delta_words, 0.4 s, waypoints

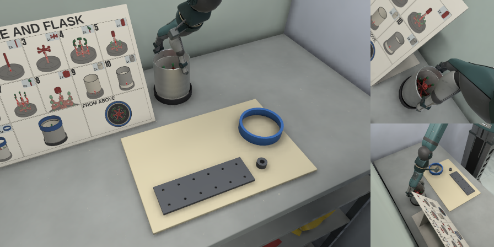R -36 461 684, 5 100 -4, -65 6 75, 96, tips 15 -2 126, 21 111 120, 4 111 123. Base. Camera 573, 0 72 70, 100 1 0

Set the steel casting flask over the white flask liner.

R down 9 tipaway 0 close 12t500533501i499482505m501489501 B500500500
